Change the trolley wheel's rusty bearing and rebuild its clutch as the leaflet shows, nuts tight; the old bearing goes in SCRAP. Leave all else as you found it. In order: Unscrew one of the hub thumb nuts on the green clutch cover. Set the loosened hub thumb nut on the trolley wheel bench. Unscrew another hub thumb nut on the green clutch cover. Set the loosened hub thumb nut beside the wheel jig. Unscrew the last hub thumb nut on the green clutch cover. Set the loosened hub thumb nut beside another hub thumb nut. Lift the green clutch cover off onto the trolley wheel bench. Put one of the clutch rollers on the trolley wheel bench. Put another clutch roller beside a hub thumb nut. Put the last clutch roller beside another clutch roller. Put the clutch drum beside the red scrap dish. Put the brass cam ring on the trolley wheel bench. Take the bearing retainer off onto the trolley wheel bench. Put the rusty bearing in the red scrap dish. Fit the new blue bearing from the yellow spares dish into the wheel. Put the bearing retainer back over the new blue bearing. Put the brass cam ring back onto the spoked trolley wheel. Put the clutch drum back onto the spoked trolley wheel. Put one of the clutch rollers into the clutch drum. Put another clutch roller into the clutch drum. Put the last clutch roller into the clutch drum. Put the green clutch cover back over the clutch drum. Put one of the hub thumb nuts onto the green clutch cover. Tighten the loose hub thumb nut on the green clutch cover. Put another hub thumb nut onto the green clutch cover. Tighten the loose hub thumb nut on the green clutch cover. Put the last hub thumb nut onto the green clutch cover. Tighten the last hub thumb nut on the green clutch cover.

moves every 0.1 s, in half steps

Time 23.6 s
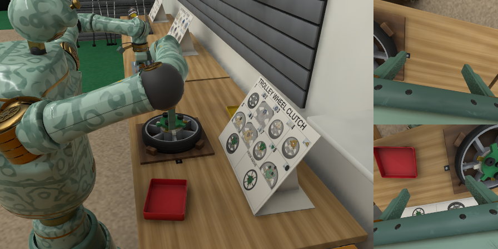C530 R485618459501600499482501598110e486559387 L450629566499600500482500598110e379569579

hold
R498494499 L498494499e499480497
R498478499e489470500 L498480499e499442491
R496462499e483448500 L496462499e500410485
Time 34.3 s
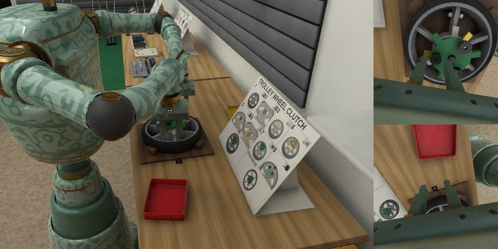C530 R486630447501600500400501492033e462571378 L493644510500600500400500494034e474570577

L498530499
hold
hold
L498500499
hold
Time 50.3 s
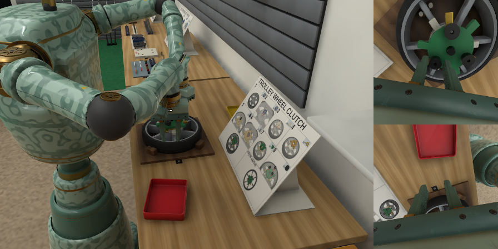C530 R486630447501600500400501492033e462571378 L493646510500600501424499565030e477549567

L500498500498600499500
L500500500500600500500
L500500500502602501500
L500498500500602500500
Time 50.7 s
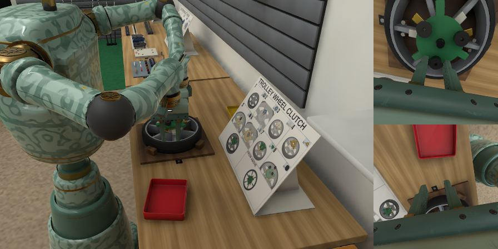C530 R486630447501600500400501492033e462571378 L493646510500600500489500599030e477554570

L498500499500602500500
L498500499500602500500
L500498500500600500500
L500500500500602500500
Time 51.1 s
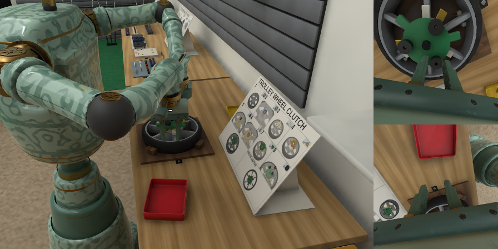C530 R486630447501600500400501492033e462571378 L493645510499600500560500580030e476559573

L500500500501602498500
L498500499500602500500
L498498499500602500500
L499500502500600500500
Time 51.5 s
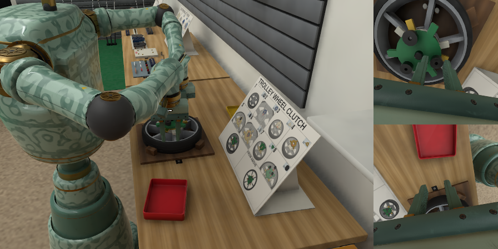C530 R486630447501600500400501492033e462571378 L493646510500600500597500525030e476563574

L500500500500600500500e498510506
L500500500500602500500
L498498499501602498500
L498498499501594498470
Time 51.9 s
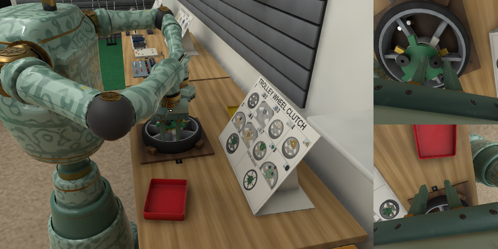C530 R486630447501600500400501492033e462571378 L493646510500600500583500444030e475566575

L500500500500562500500
L500500500500522500500
L500500500500466500500
L500500500500420500500
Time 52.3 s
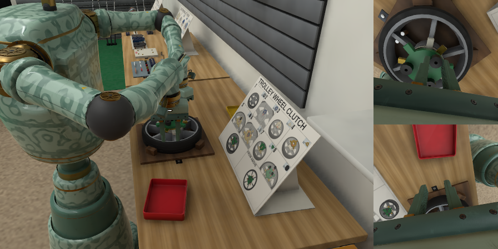C530 R486630447501600500400501492033e462571378 L492646510500600500567500425024e475567576

L500500500500398500500
L499498502500396500500
L499498502500396500500
L499498502500394500500
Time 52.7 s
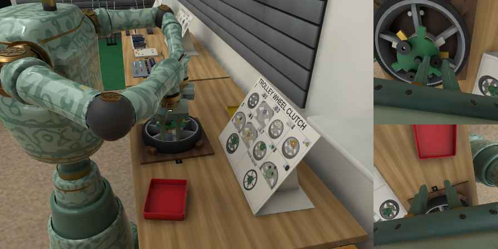C530 R486630447501600500400501492033e462571378 L493646509500600500600500500024e476563574

L497498501500396500500
L497498501500396500500
L497498501500396500500
L495498502500396500500
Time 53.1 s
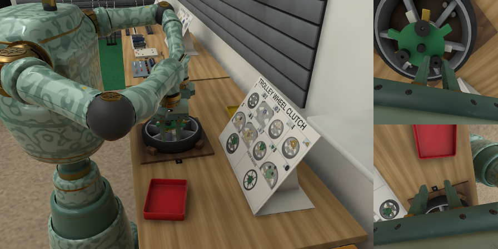C530 R486630447501600500400501492033e462571378 L493645510500600500571500570024e476560573

L495498502500396500500e503472488
L496498500500396500500
L496498500500396500500
L494498500499396502500
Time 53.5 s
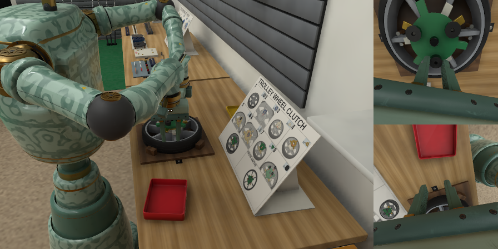C530 R486630447501600500400501492033e462571378 L493645510501600500502500600024e477554571

L494498500499396502500
L494496500499396502500
L494496498500396500500
L494496498500402500500
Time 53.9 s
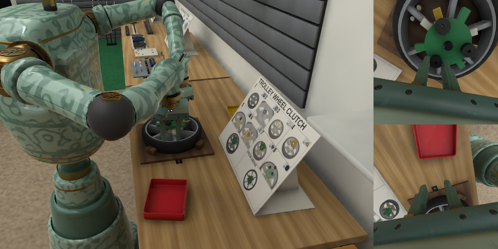C530 R486630447501600500400501492033e462571378 L493645510500600501431500572024e477550568

L494492498499438502500
L494488498
L494480498
L497476497
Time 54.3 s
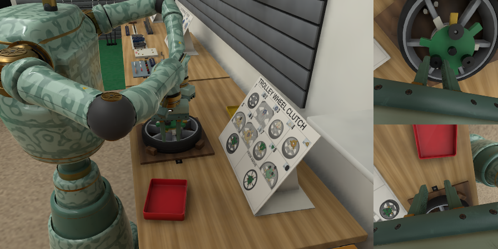C530 R487630447501600500400501492033e462571378 L493645510500600500414500551024e477547567

L499480497
L500486500500500500500
L500482500
hold
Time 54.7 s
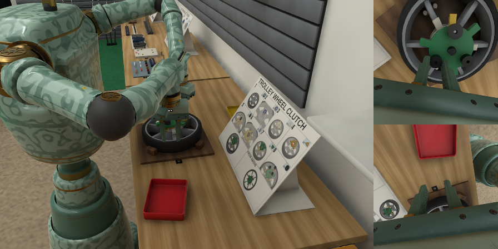C530 R486630447501600500400501492033e462571378 L492643510500600500414500551024e477546567

hold
L502486501
hold
L502490501
L502494501
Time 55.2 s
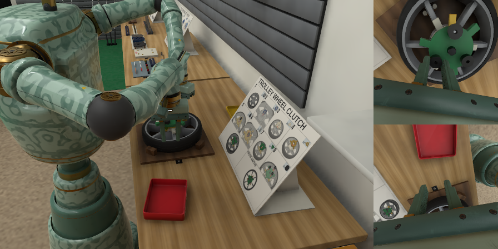C530 R486630447501600500400501492033e462571378 L492643510499600500414500551024e476546567

L502498501
L503500499
L501502498
L499502497
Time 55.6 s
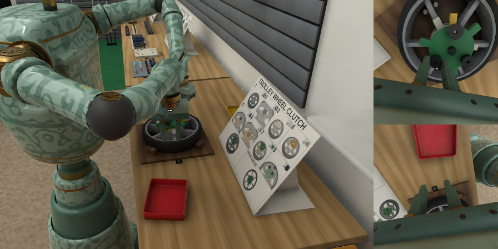C530 R486630447501600500400501492033e462571378 L493644510499600500414499551024e477547567

hold
hold
L496494499498502499510
L496502499498506499506
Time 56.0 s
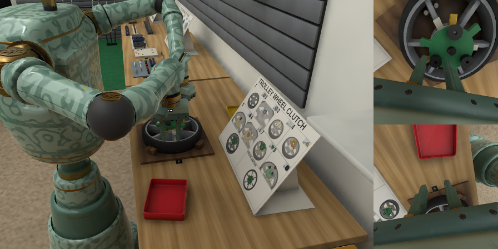C530 R486630447501600500400501492033e462571378 L493644509500600500415500552034e477547567

L496506500500516500500
L499504502500552500500
L499500502500588500500
L497500501500606500500
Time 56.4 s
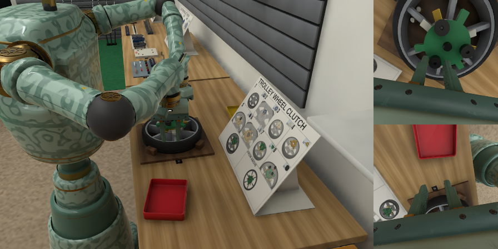C530 R486630447501600500400501492033e462571378 L493645510500600500447500585030e477550569

L498500499500608500500
L500500500500608500500
L500500500501610498500
L500500500501610498500
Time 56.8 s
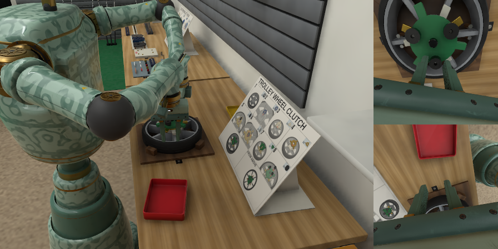C530 R486630447501600500400501492033e462571378 L493645510500600500525500597030e477555571

L498500499500608500500
L498500499500606500500
L500500500500608500500
L500500500500608500500
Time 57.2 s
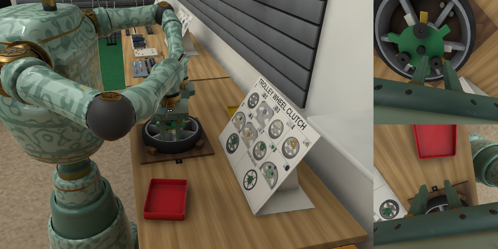C530 R486630447501600500400501492033e462571378 L493645510500600500587500549030e476560574

L499500502502608501500
L498500499501608498500
L498500499501608498500
L498500499500608500500
